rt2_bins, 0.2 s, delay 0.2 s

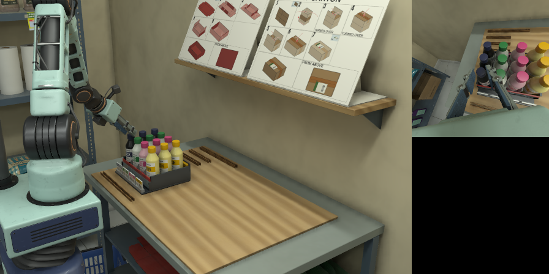R 409 417 184, 66 28 -70, 39 -92 0, 32. Base. Camera -231 -1043 726, 53 78 -34, 83 -56 -1

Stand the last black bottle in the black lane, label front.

0 101 127 150 128 128 128 196 128 128 128
